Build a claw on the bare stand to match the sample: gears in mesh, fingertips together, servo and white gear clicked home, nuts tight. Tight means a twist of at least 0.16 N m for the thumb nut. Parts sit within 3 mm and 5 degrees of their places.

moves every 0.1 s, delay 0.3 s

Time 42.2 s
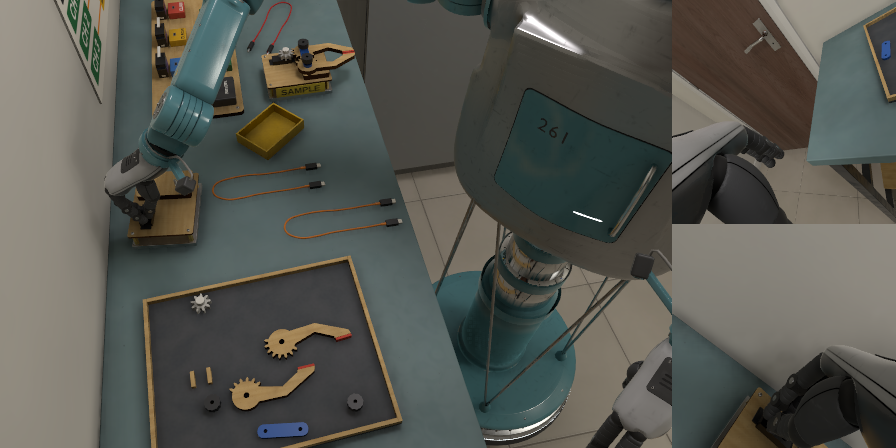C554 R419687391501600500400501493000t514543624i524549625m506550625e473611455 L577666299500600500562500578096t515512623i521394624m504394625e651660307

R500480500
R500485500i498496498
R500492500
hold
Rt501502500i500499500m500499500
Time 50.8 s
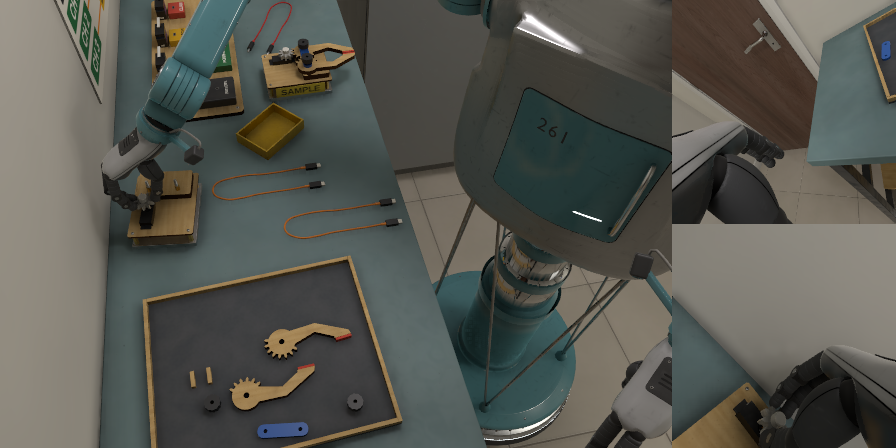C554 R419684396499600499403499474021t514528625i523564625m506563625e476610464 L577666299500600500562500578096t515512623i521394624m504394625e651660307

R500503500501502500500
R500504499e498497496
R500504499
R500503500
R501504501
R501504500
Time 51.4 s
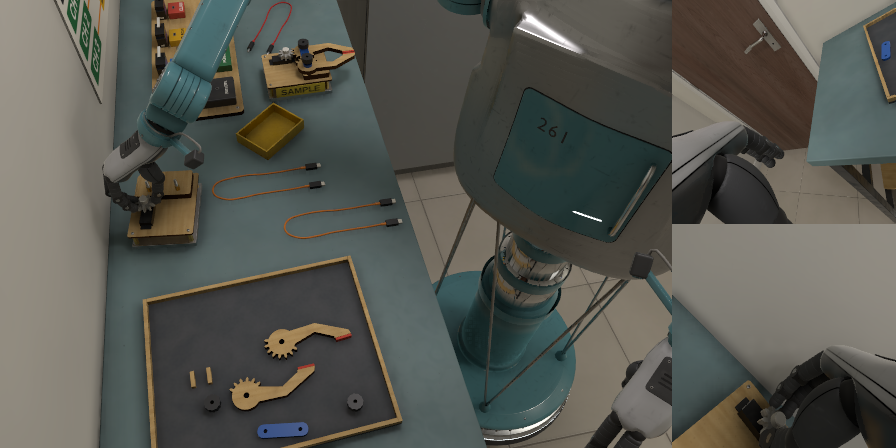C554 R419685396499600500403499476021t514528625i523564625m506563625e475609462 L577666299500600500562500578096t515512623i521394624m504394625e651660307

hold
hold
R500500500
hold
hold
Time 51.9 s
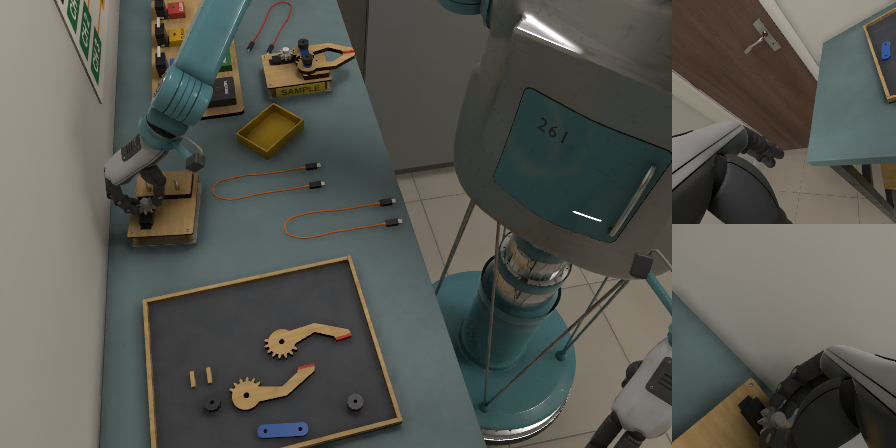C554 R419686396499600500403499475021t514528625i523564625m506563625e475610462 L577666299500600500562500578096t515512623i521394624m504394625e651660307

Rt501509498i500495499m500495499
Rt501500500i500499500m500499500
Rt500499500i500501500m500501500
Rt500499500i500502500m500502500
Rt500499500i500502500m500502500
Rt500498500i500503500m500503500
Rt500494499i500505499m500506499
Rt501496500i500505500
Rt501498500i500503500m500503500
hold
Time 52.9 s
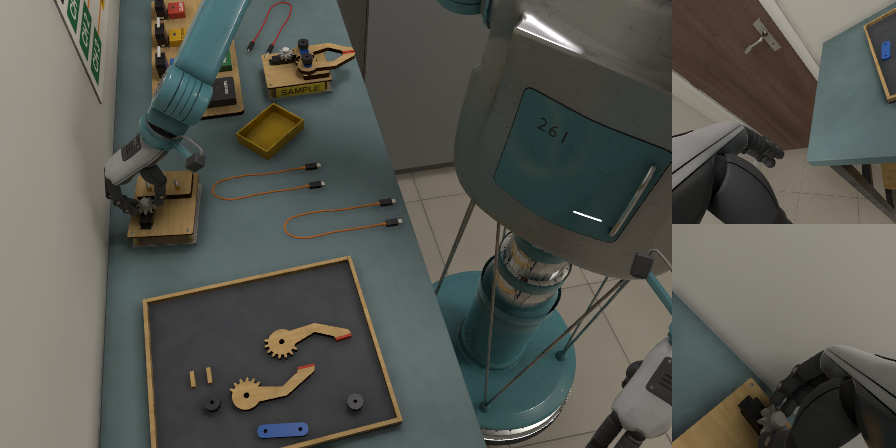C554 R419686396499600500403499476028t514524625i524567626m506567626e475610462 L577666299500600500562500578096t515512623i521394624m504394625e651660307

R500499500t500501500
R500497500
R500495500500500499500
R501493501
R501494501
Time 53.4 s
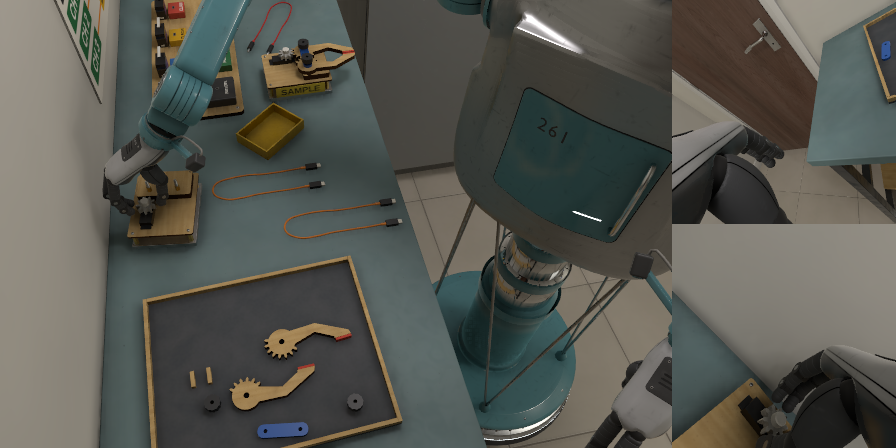C554 R419686396499600500403499475035t515522625i524571626m506571625e475610462 L577666299500600500562500578096t515512623i521394624m504394625e651660307

R501497501501500500500
hold
hold
Rt500504500i500497500m500497500
Rt500506500i500495500m500495500
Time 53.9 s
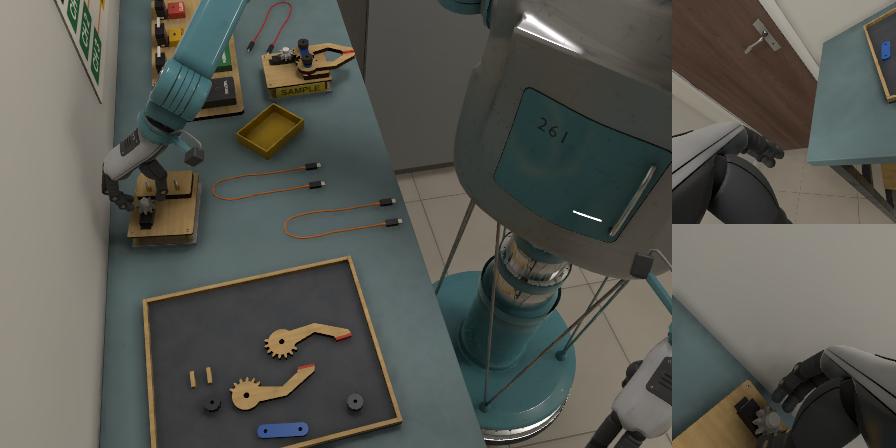C554 R419684396500600500403500475034t515522625i524571626m506571625e475609463 L577666299500600500562500578096t515512623i521394624m504394625e651660307

Rt500506500i500495500m500495500
Rt500506500i500494500m500495500
Rt500505500i500494500m500495500
Rt500504499i500497499m500497499
Rt500502500i500498500m500498500
Rm500499500
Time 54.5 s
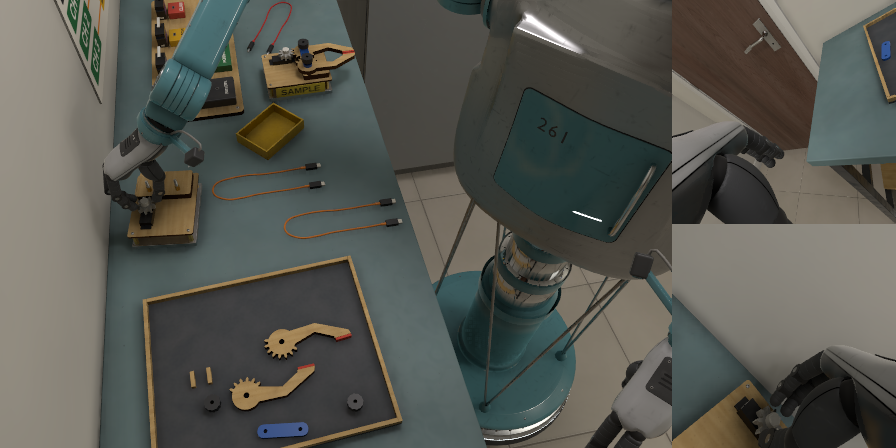C554 R419684396500600500403500475020t515530625i524564626m506565626e475609463 L577666299500600500562500578096t515512623i521394624m504394625e651660307

hold
R500501500
R500502500
R500503500
R500504500
R500506500
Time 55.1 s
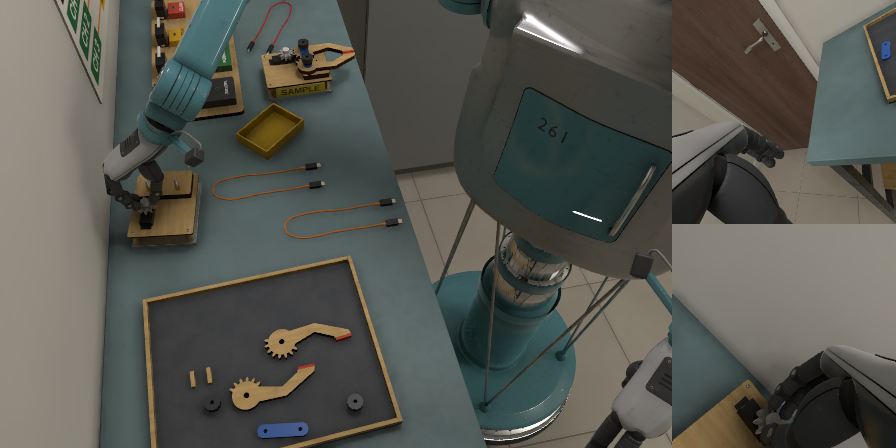C554 R419684396500600500403500475014t515532625i524561626m506562625e475609463 L577666299500600500562500578096t515512623i521394624m504394625e651660307

R500509500
R500513501i500501500m500500501
R501515501
R501515501
Rt500501499i501503501m500502502
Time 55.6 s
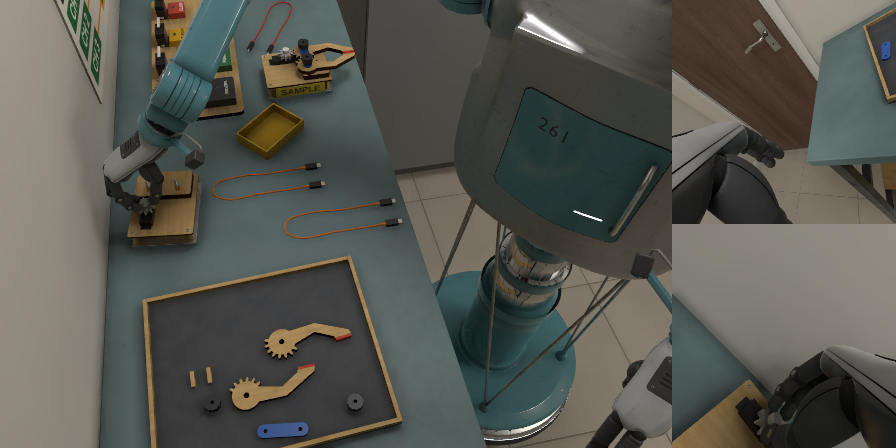C554 R419685396499600500403499476013t515532625i523559625m506560624e475609462 L578665299500600500562500578096t515512623i521394624m504394625e651660307

R502508501t501502499i501504501m500503503
R502501501i501505501
R502495501m501504503
R501490501i500501501
R500485500i500499500
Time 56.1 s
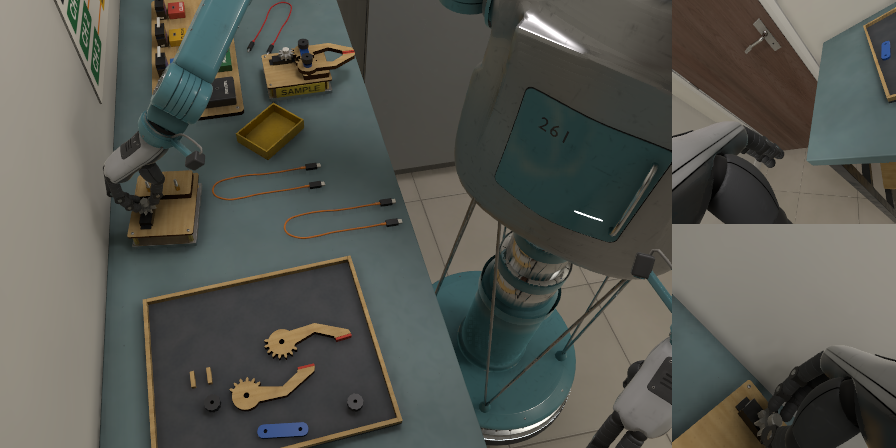C554 R419685396499600500403499475014t515532624i524562625m506560625e475610462 L578666299500600500562500578096t515512623i521394624m504394625e651660307

R500483500m500499499
R500485500i500498500
R500488500i500499500
R500493500
hold
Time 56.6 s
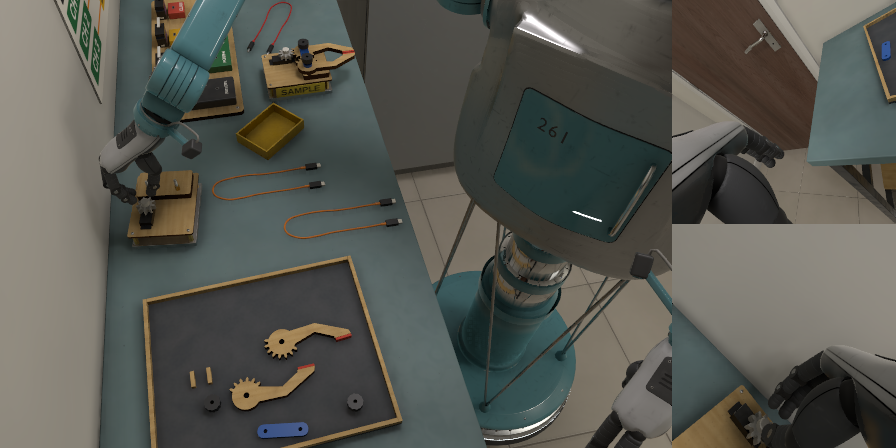C554 R419678396500600501403500475015t515533624i524562626m507562626e476608464 L577665299500600500562500578096t515512623i521394624m504394625e651660307

hold
R500500500
hold
Rt500498501i500502501m500499499
Rt499489503i499513503m499492494
Rt499475503i496528502m498482476
Rt500464499i494535498m499482459
Rt501470497i495529496m500492461
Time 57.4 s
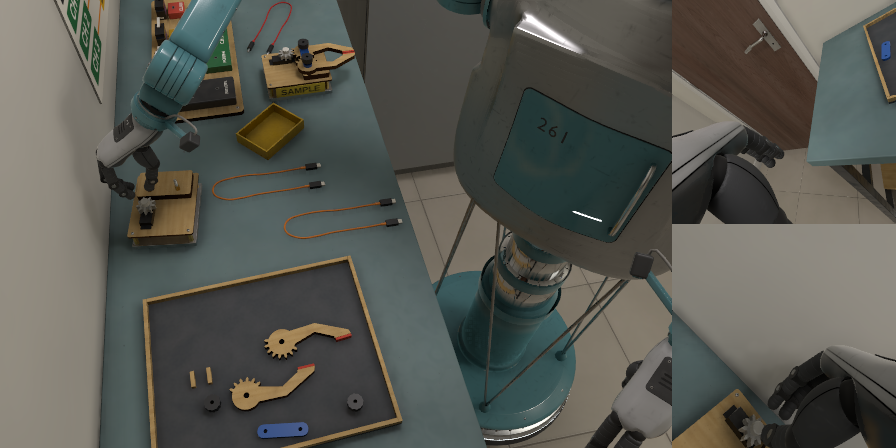C554 R419676396500600500403500475019t515529625i524566627m507559624e476608465 L577666299500600500562500578096t515512623i521394624m504394625e651660307

Rt501479496i495517496m501499479
Rm501500493
Rm501501496
hold
R500495500t500509501i499495501
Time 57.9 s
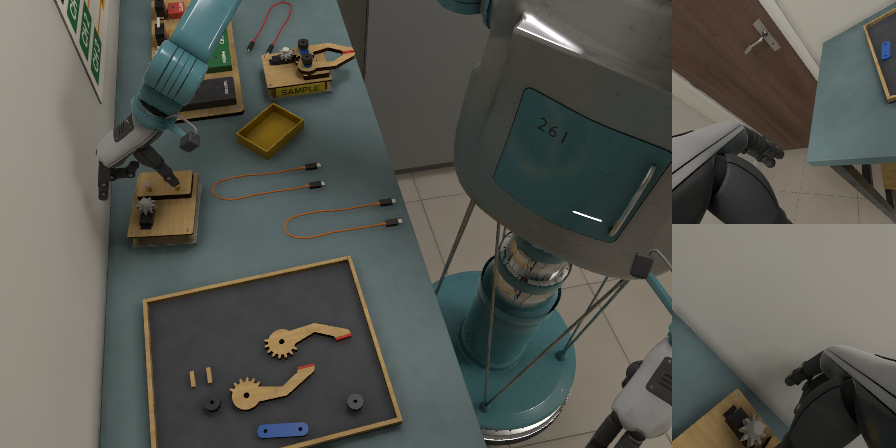C554 R419676396500600500403500475070t515489624i516605624m506542578e476608465 L577666299500600500562500578096t515512623i521394624m504394625e651660307

R501486499t500511501i499490501m500500499
R507480493500503500500t500512501i500487501
R518480483500508500500t500510497i500491498
R529486471500513500500t500511491i500491490
R538494463500517500500t500513483i500488483e487497467
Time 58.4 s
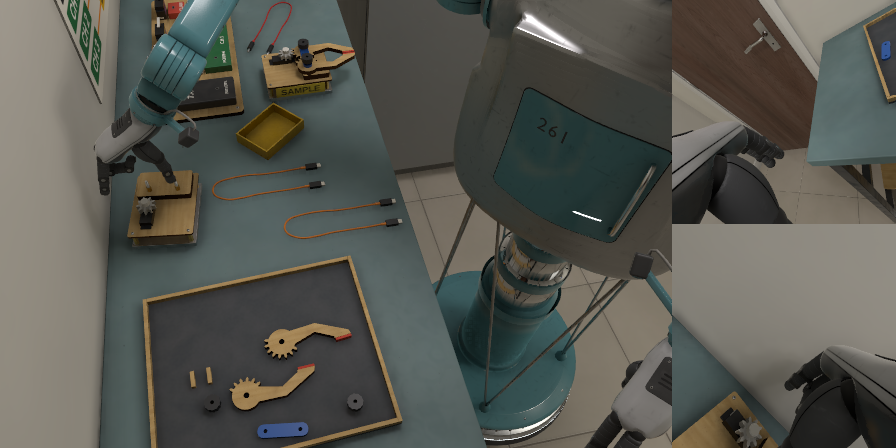C554 R420671395500600500403500477055t516499624i515594626m506544575e476607465 L577666299500600500562500578096t515512623i521394624m504394625e651660307

R544499458500519499500i501490485
R545500456500520500500t500510491i501490492
R546501455500521500500t501510497i501490498
R547500455500521500500t501510499i501495500e494502435
R547500455500521499500t501502500i501495500e500502433
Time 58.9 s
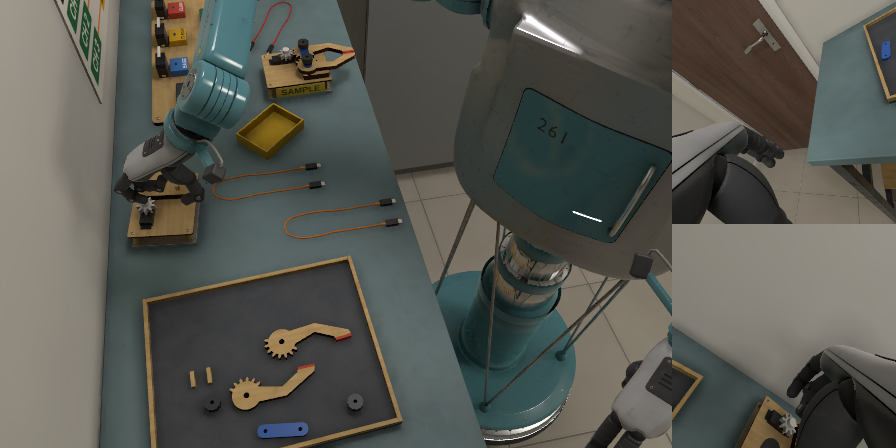C554 R440668377500600500400500507028t516517608i516576608m506544574e470606447 L577666299500600500562500578096t515512623i521394624m504394625e651660307

R547500456500521499500t500499500e507503431
R547502456500521500500t500499500i500497500e514497430
R547505456500520500500t500503500e522487428
R541516460500518500500t500500499e527486434
R532533469500515500500t500503499i500497499m500500499e527503447
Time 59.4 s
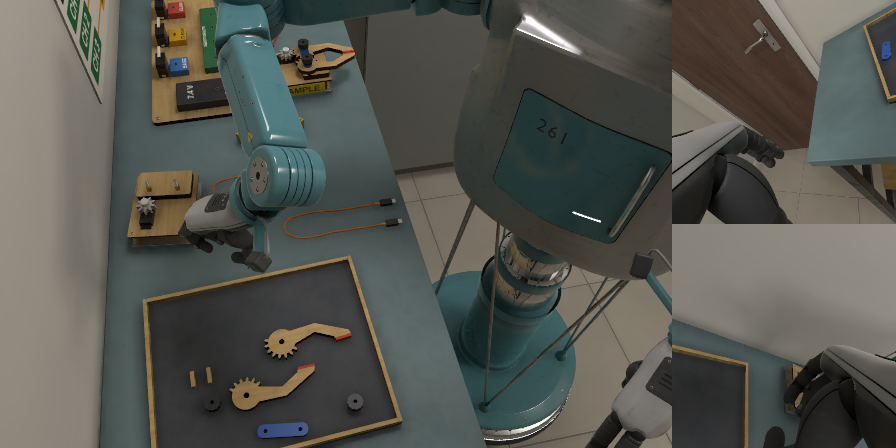C554 R464668353500600499410500543017t517523607i517567608m506543574e472607412 L577665299500600500562500578096t515512623i521394624m504394625e651660307

R520546481500509500500t500502500i500500499m499500500e521520466
R509551491500504499500t500501499i500498499e514528482
R502547497t501501500i500501500e509526491
R501539500499500500500
R500525500m501500500
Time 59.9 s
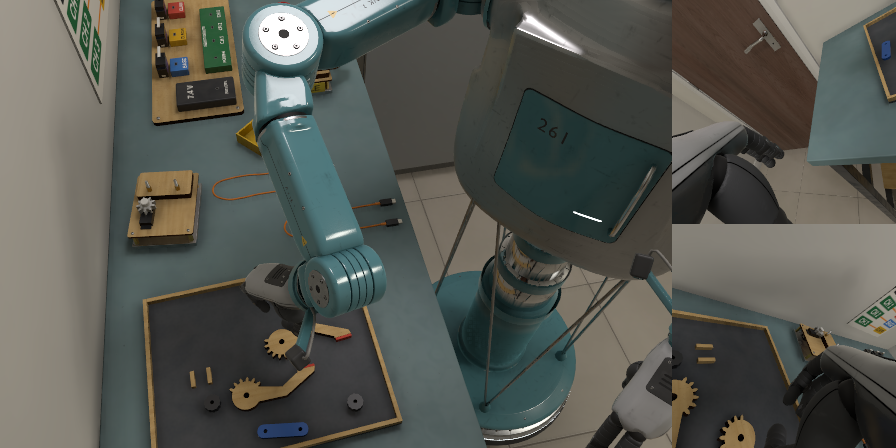C554 R478685339500600500422500562013t517526606i517566607m506543574e483611388 L577666299500600500562500578096t515512623i521394624m504394625e651660307

R500511500
hold
R500500501
hold
R500501500
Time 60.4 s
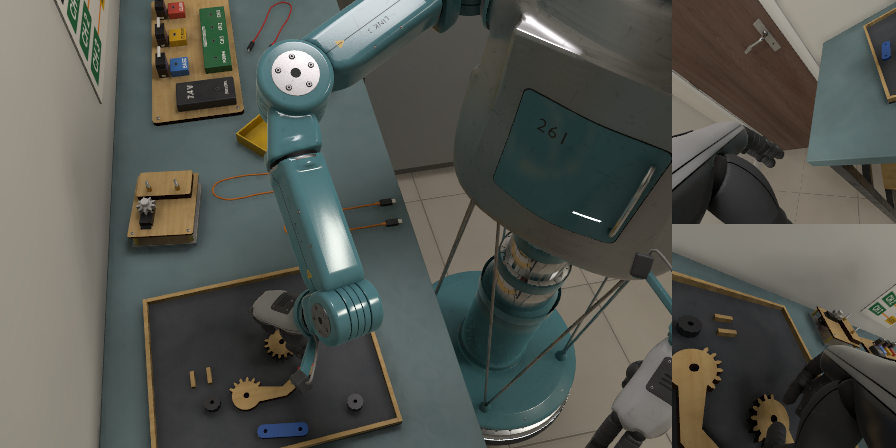C554 R478697339500600500422500562013t518527606i518566607m507543574e485618387 L577665299500600500562500578096t515512623i521394624m504394625e651660307

R500505500
R500509500
R500509501
R500507501500499500500
R500505501
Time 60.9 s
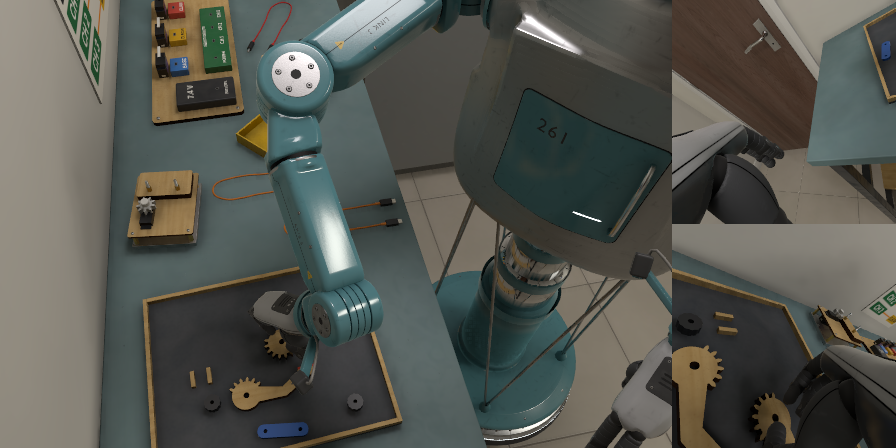C554 R478699339500600500422500562013t518527606i518566607m507543574e486619387 L577666299500600500562500578096t515512623i521394624m504394625e651660307

R500502502
R499502505
R499502507t499500500
R498502507i499501501
R499502506
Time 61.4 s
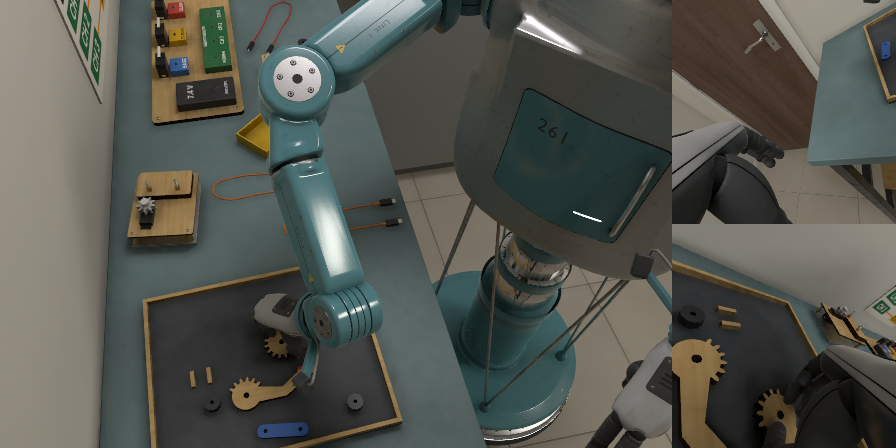C554 R478701340500600499421500562012t518527606i518566607m507543574e485620388 L578666299500600500562500578096t515512623i521394624m504394625e651660307

Rt499500501i499502502
hold
hold
Ri500500499
Ri500499499
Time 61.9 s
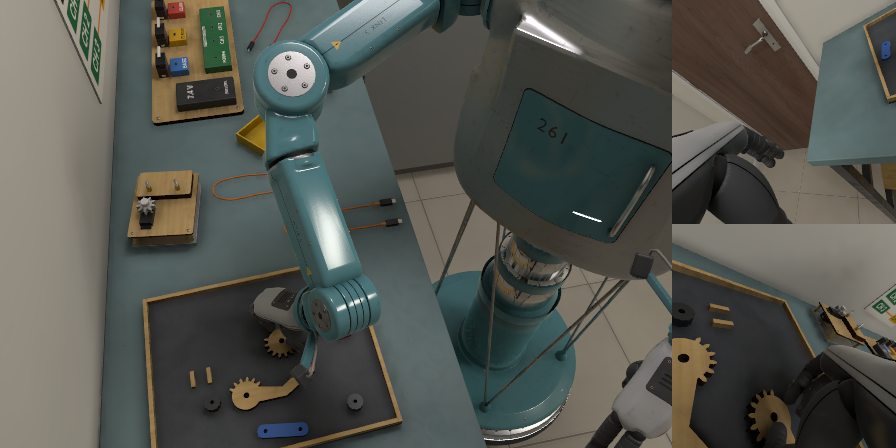C554 R478701342500600499421500562013t517528606i517567608m507543574e484619389 L578666299500600500562500578096t515512623i521394624m504394625e651660307

R500501501t499494501i499504499
R500499501t498487502i499510500
R500497501t497483502i498511501
R500496500t496487501
Rt499493500
Rt501501500
R500499500t502504500
hold
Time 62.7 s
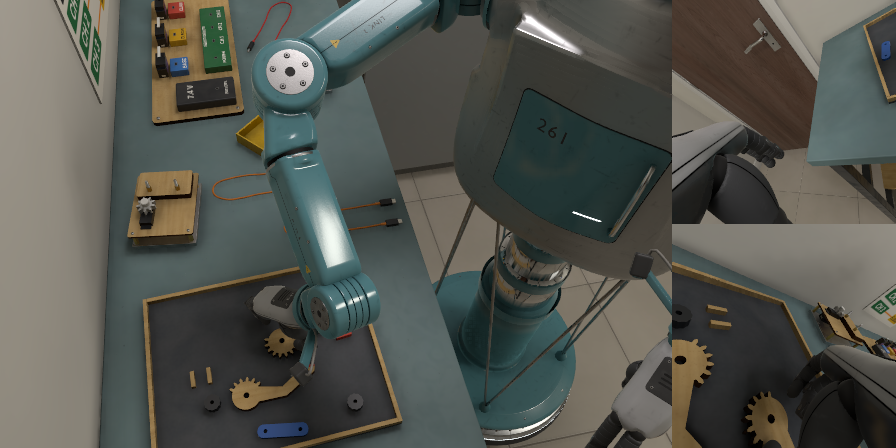C554 R478699343500600500421500562035t513511608i516578609m507543574e484619389 L577666299500600500562500578096t515512623i521394624m504394625e651660307

hold
R501496495t501504498i500498499
R503492491t501509498i501492499
R502493492t502512499i502489499
R501498497501500500500t501508500i501495500
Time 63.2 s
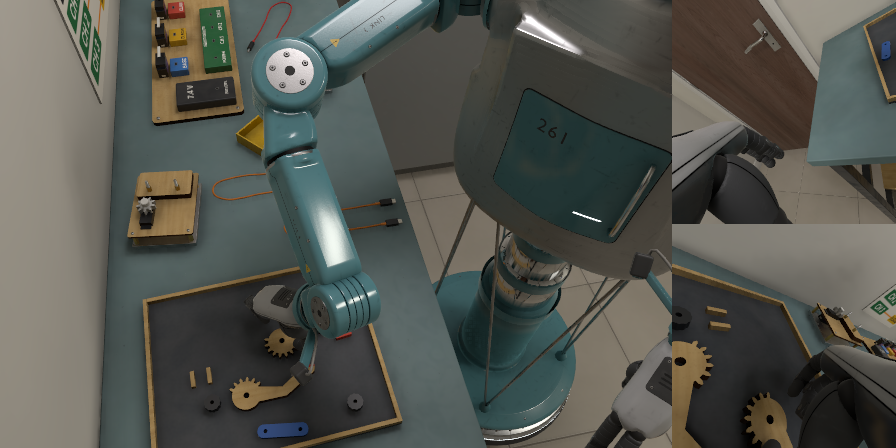C554 R478699342500600500421500562032t515514608i516579609m507543574e484618389 L577666299500600500562500578096t515512623i521394624m504394625e651660307

Rt500501500i500495500
R500500500i500497500
hold
R500502500t501503500
R500506500t500501499i500498499
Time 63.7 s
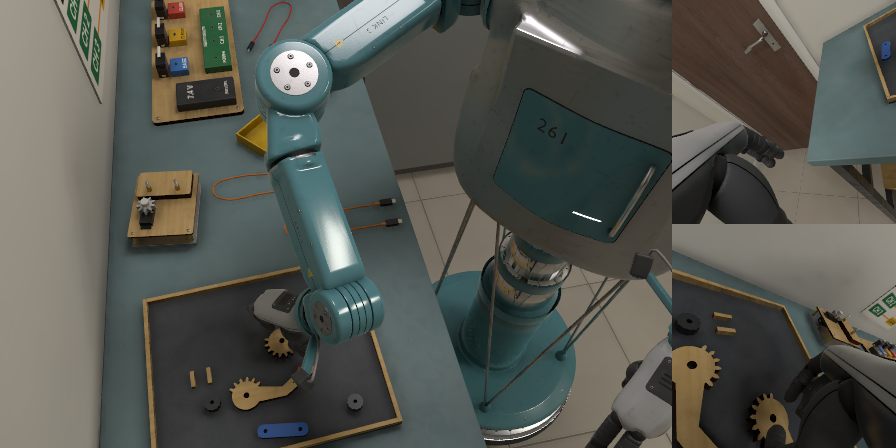C554 R479697340500600500421500562016t517525607i517568608m507543574e485618387 L577666299500600500562500578096t515512623i521394624m504394625e651660307

R500509500499499500500t501503499i501496499m500500498
R499509500t500502500i500501500m499500500
R499507501t500502500i500499500
R500504502i499502500m500500501
R500502503
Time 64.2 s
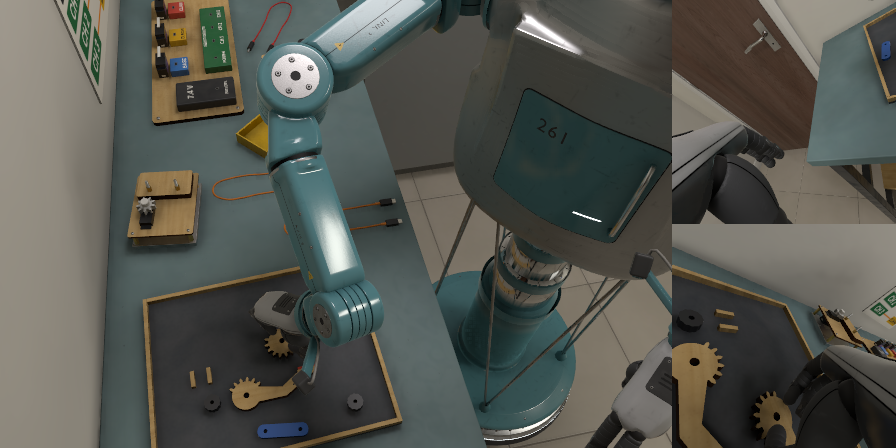C554 R479699340500600500421500561013t517526606i518564607m507543573e486620387 L577666299500600500562500578096t515512623i521394624m504394625e651660307

R499501505
R498501507i499502502
R499501506e498496502
R499501504t501499501
hold
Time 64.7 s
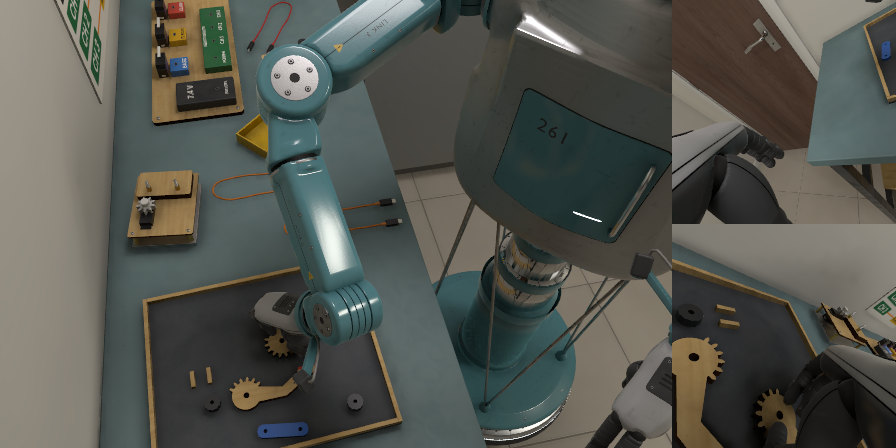C554 R478701341500600499421500561012t517528606i518566607m506543574e484620389 L578666299500600500562500578096t515512623i521394624m504394625e651660307

hold
hold
R500499501t499495501i500504499
R500498501t498489501i499509499
R500496500t497486502i499511501
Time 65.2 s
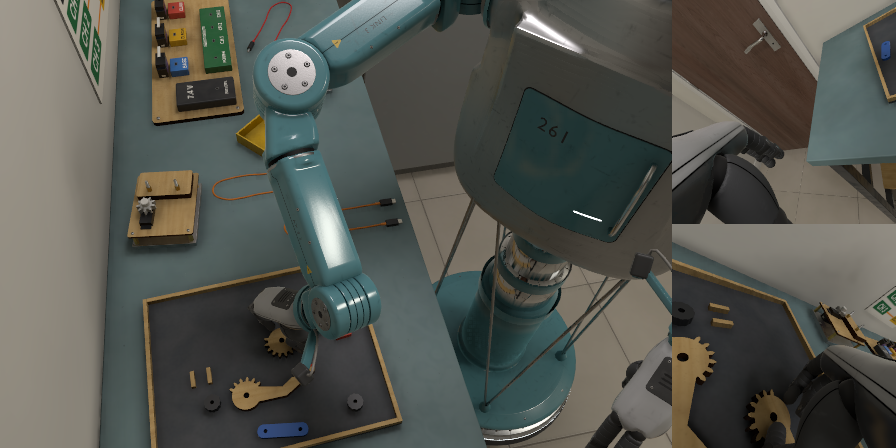C554 R478701343500600499421500561013t518527606i517567609m506543574e484619389 L578666299500600500562500578096t515512623i521394624m504394625e651660307

R500496500t499491501i499508501
Rt499497501
Rt500501500
Rt500501500
hold
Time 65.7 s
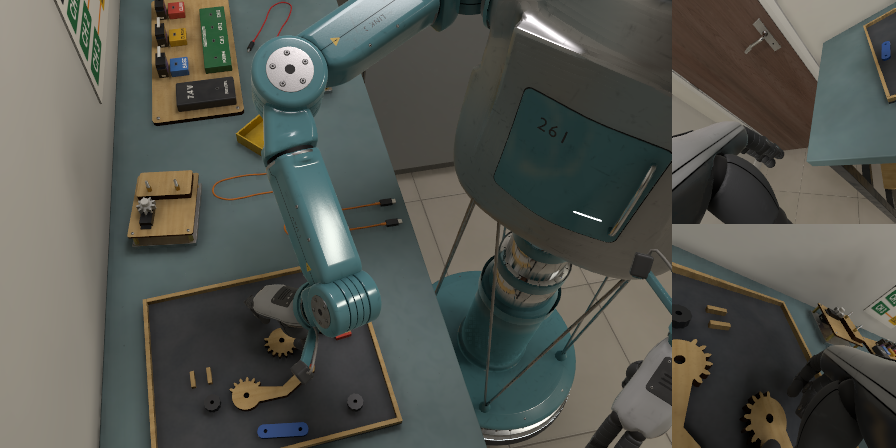C554 R478699343500600500421500561033t515514608i516579609m506543574e484618390 L577666299500600500562500578096t515512623i521394624m504394625e651660307

hold
R501495494501501500500t501505498i501494499
R502492489t501511498i501489499
R502493491t501511498i501489499
Rt501503499i501494499
Ri500497500
Rt500499500
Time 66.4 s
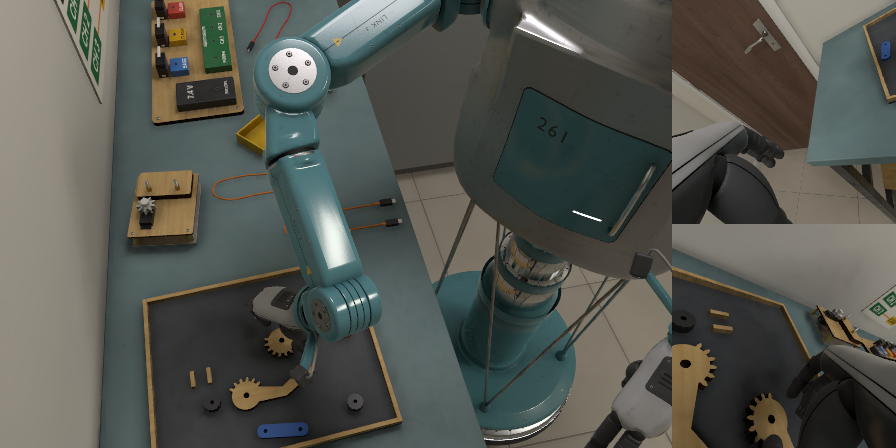C554 R478697340500600500421500562021t516521607i517571608m506543574e485617387 L577666299500600500562500578096t515512623i521394624m504394625e651660307

Rt500501500i500499500
R500502500t500504500
R500507500499500501500t500501500i500498499
R500510500t500503499i501496498m500500499
R500510500t500501500i500500501m500500501
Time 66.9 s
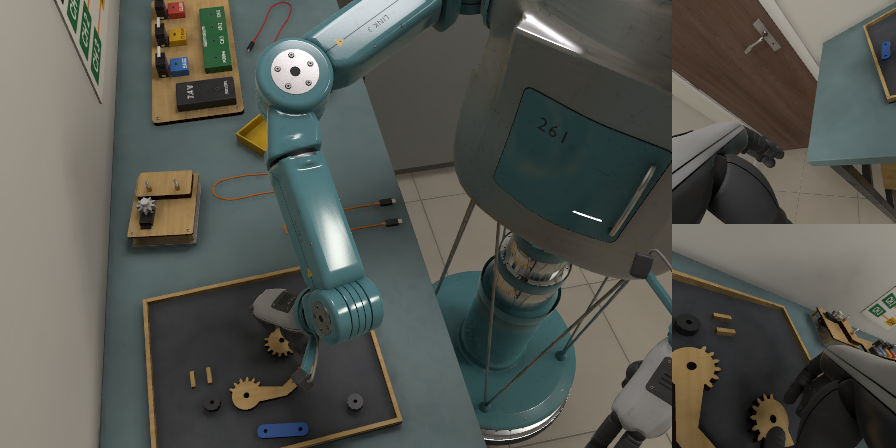C554 R479697340500600500421500562016t517524606i517567608m506543574e485618387 L577666299500600500562500578096t515512623i521394624m504394625e651660307

R500507501t500502500i500499500m500500499
R500504502i499502501m500500501
R500502504
R499502506t500500501
R498502507i499503501
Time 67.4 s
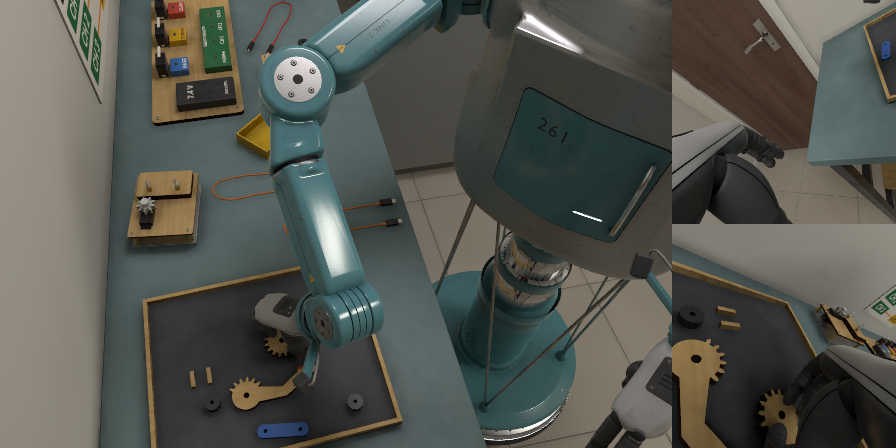C554 R478701340499600500421499562012t517527606i518565607m506543574e486620387 L578666299500600500562500578096t515512623i521394624m504394625e651660307

R498502506t500499501
R499502505
hold
hold
Ri499502502
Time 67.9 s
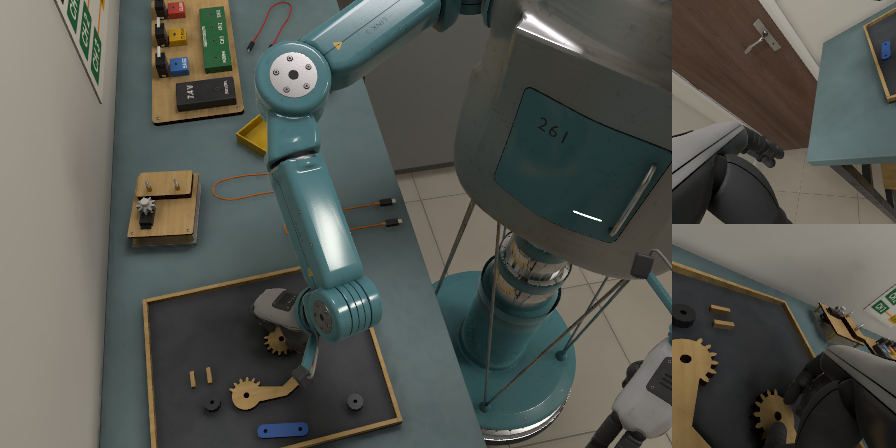C554 R478700342499600499421500562012t517528606i517566607m506543574e484619389 L578666299500600500562500578096t515512623i521394624m504394625e651660307

hold
Rt500497501i499504502
R500501501t499491500i498510501
R500499501t497486502i497518502
R500497501t498487502i499513501
R501496500t498488501i500503500
Rt500495500
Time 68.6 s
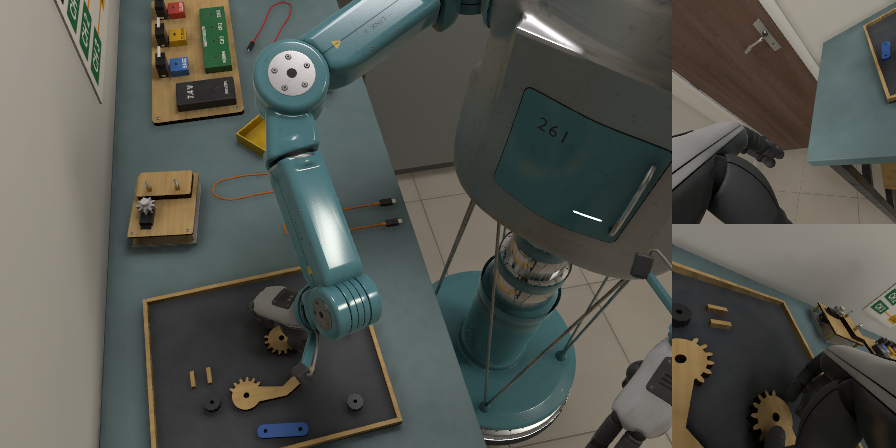C554 R478700343499600500421500562026t516519607i516577609m506543574e484619390 L577666299500600500562500578096t515512623i521394624m504394625e651660307

Rt501502500i500497500
hold
Rt501504500
Rt500502500
R500500498
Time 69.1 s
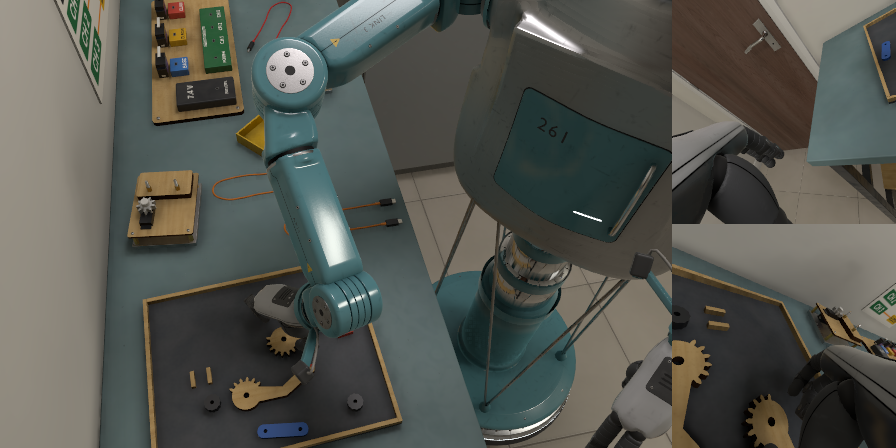C554 R478699343499600500421500562034t516512608i516580609m506543574e484619390 L577666299500600500562500578096t515512623i521394624m504394625e651660307

R503500494501499499500
R505502492
R503505495
R501508498500499500500
R499508500
R500506500
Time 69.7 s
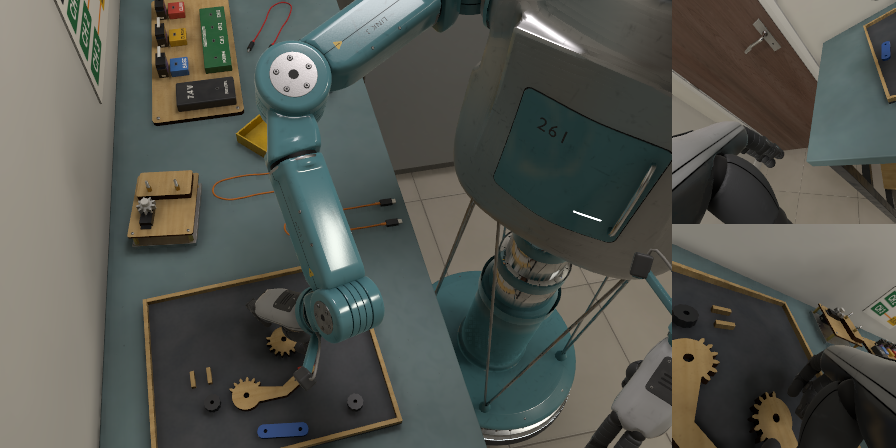C554 R479700341500600501421500561032t516514608i516579609m506543574e486620387 L577666299500600500562500578096t515512623i521394624m504394625e651660307

hold
R500502500
hold
hold
Rt501504498i501496498
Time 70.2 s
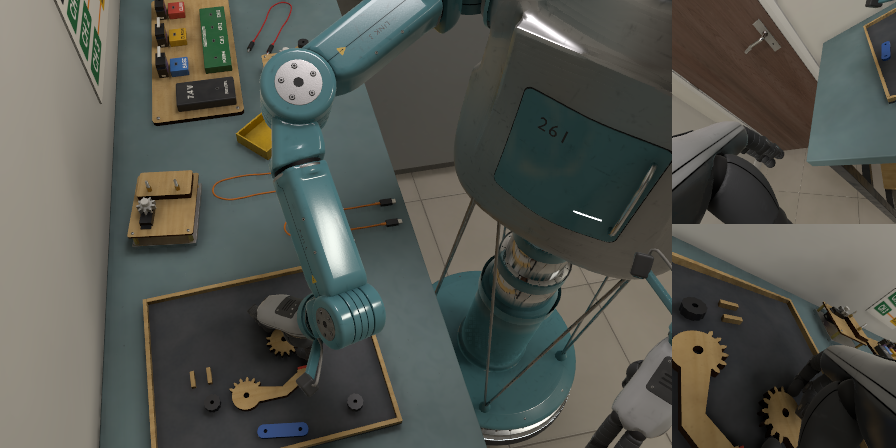C554 R479702340500600501420500560032t516515608i515579609m506543575e486621387 L578666299500600500562500578096t515512623i521394624m504394625e651660307

Rt501505498i501495498
Ri501496499
Rt500503500
Rt500502500i500498500m500500499
Rt500505499i500495499m500500497
Rt501507498i501493498
Rm500500497
Rt500507498i501492498m500500497
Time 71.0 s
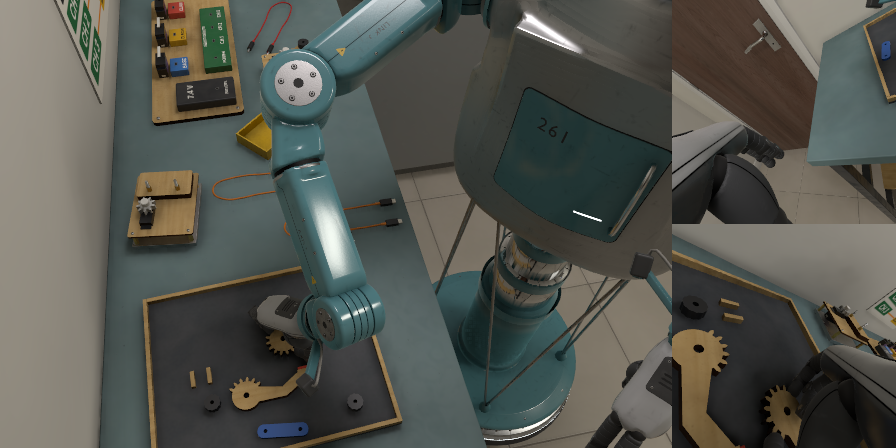C554 R479702340500600501420500560025t516519607i516575607m506543573e486621387 L577666299500600500562500578096t515512623i521394624m504394625e651660307

Rm500500497
Rm500500497
R500498500m500500497
R500495500
R500492500m500500497
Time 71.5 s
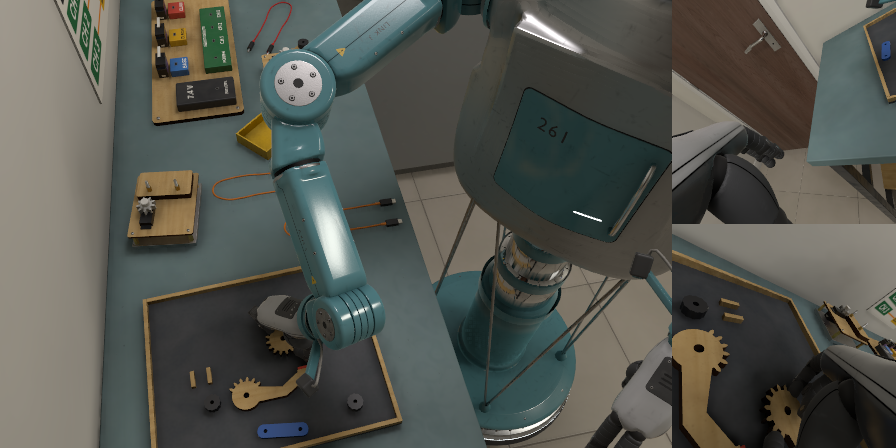C554 R479703340500600500420500560025t517520606i516575607m506543568e486621387 L577666299500600500562500578096t515512623i521394624m504394625e651660307

R500491500
R500490500e497491501
R500490500m500501498e498491499
R500489500
R500490500
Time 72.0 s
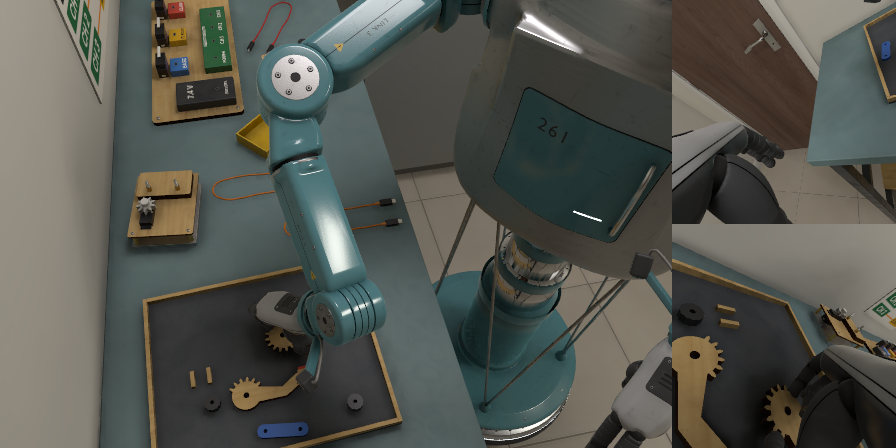C554 R479699340500600500420500560025t516520606i516575607m506543565e485619388 L577666299500600500562500578096t515512623i521394624m504394625e651660307

hold
R500499500
hold
hold
R500490500
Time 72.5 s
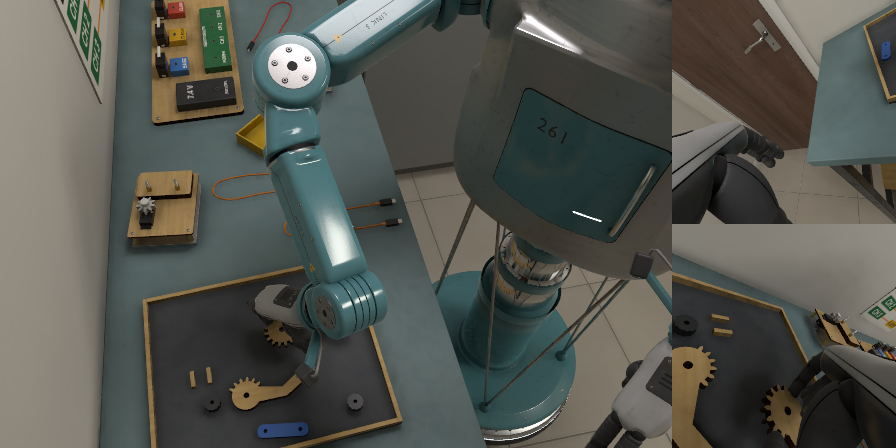C554 R479695341500600501420500560025t516520606i516575607m506544563e484616388 L577666299500600500562500578096t515512623i521394624m504394625e651660307

R500479500
R500468500
R499461501
R494452506500497500500e489469515
R486451515500492500500
R474464528501484499500
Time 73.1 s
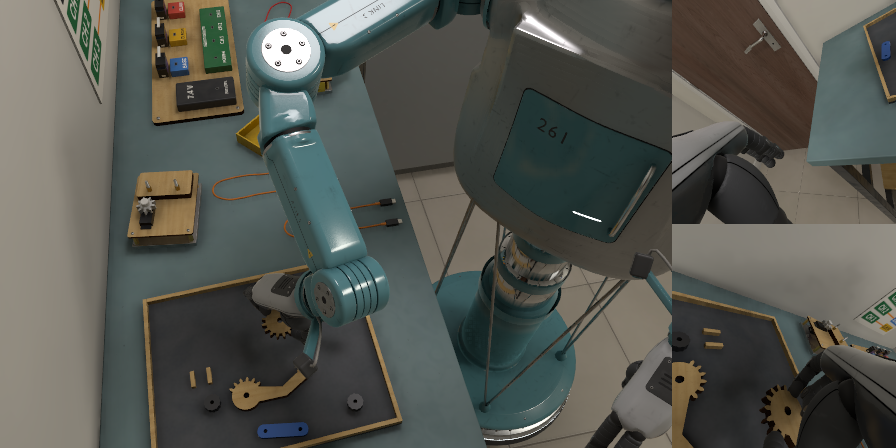C554 R479683341500600500420500560025t516520606i516575607m506544563e482610390 L577666299500600500562500578096t515512623i521394624m504394625e651660307

R463482539501477499500
R457494546501474500500e477490571
R457498547500473500500e484493575
R458500547500473500500e492497577
R457500547501473500500
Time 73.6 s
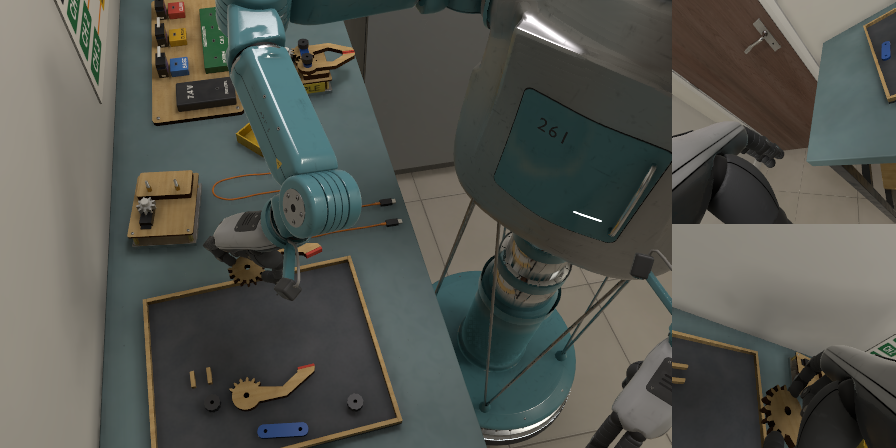C554 R464668356500600501406500533025t516520606i516575607m506544563e471598415 L577666299500600500562500578096t515512623i521394624m504394625e651660307

R457500547501472500500
R457501547501472500500
R456500547500473500500
R456500548500473500500
R457502547500472500500
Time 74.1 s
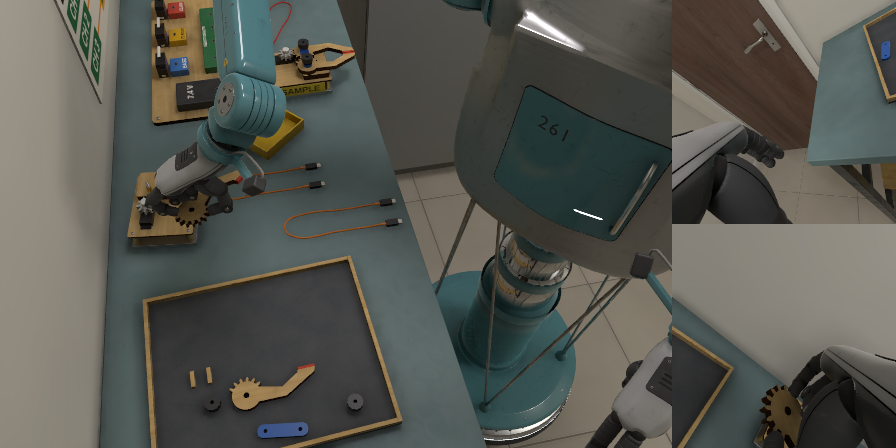C554 R442668380500600502401501484025t516520607i516575607m506544563e473600455 L577666299500600500562500578096t515512623i521394624m504394625e652659308

R459506544500473500500
R467519535500479501500
R478531523500486501500
R489535512501493501500
R496530504
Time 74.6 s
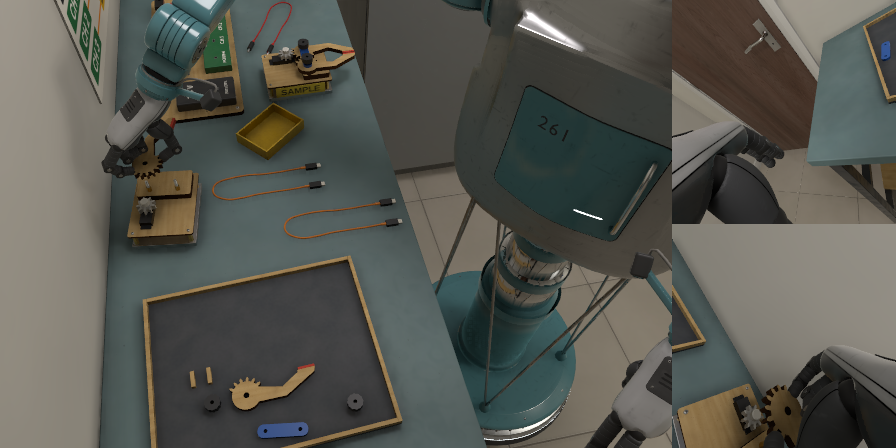C554 R421671403500600501419501442025t516520607i516575607m506544563e482606475 L577666299500600500562500578096t515512623i521394624m504394625e652659308

R500519500
hold
hold
hold
R501501500
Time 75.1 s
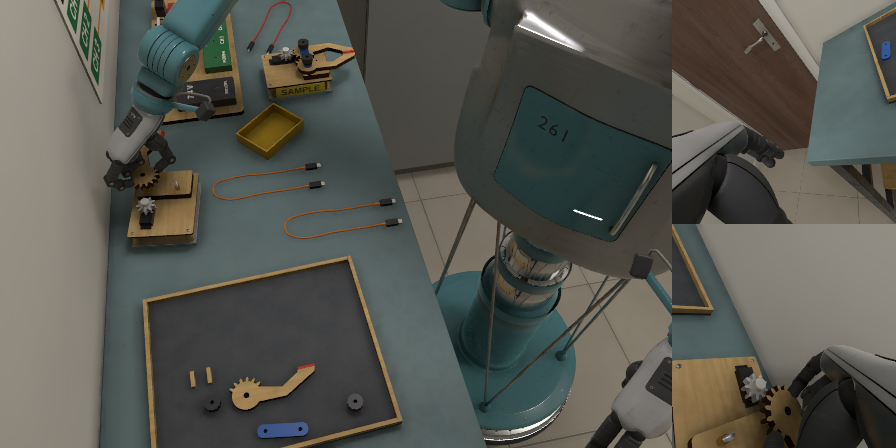C554 R418684406499600502422501437025t516520607i516575607m506544563e480607472 L577666299500600500562500578096t515512623i521394624m504394625e652659308

R501503500500499501500
R501504500
R501504500500500500500
R500504500
R500504500
R500504500
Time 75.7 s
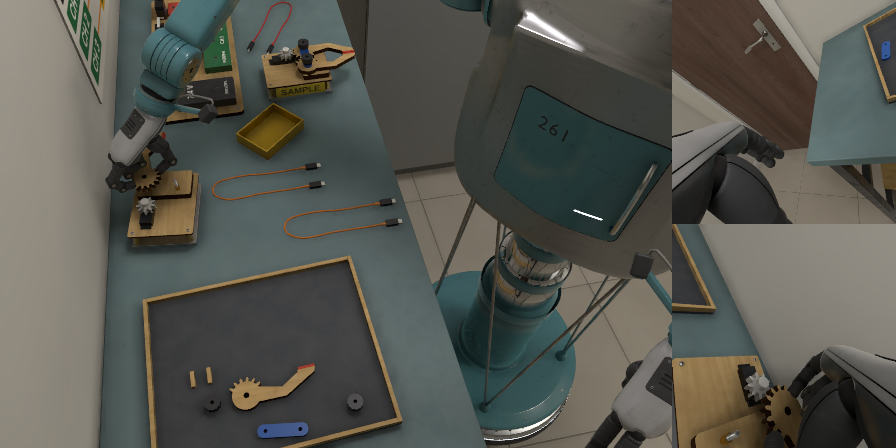C554 R419685406498600502423500436025t516520607i516575607m506544563e480607472 L577666299500600500562500578096t515512623i521394624m504394625e652659308

R500505500
R500505500
R500505500
hold
hold
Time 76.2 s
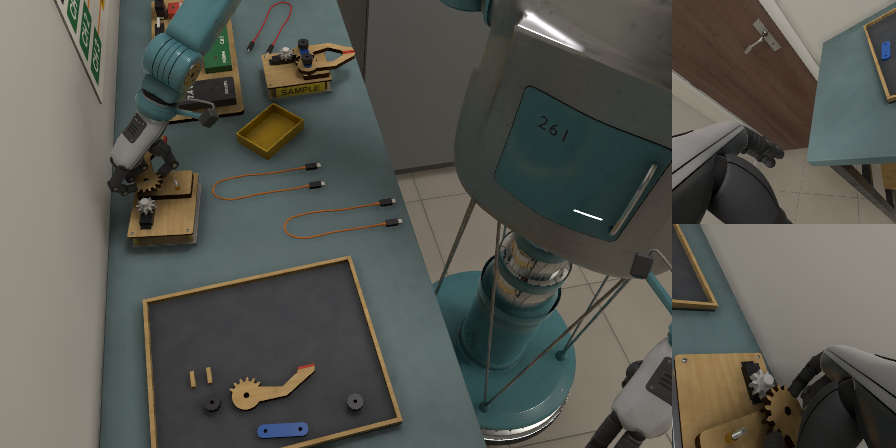C554 R419687406499600502423500437025t516520607i516575607m506544563e479607471 L577666299500600500562500578096t515512623i521394624m504394625e652659308

hold
R499500500
hold
R499501500
R500502500
R500502500
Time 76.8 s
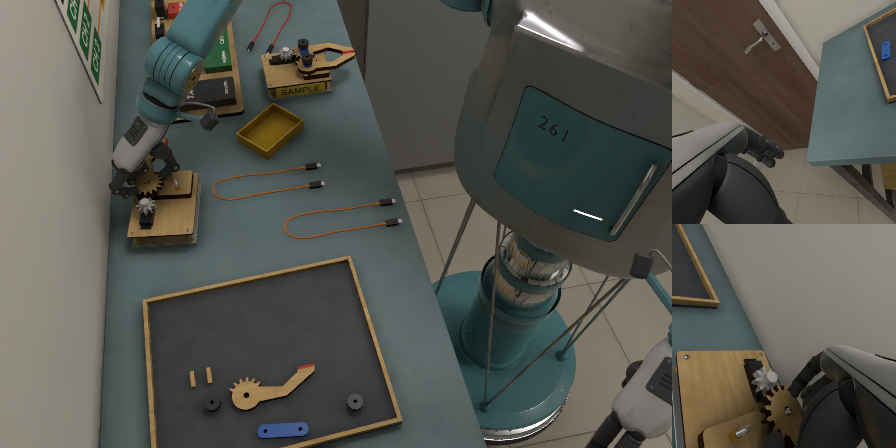C554 R419688406499600502423500437025t516520607i516575607m506544563e479607470 L577666299500600500562500578096t515512623i521394624m504394625e652659308

R500502500
R500502500
R500503500
hold
R500501500
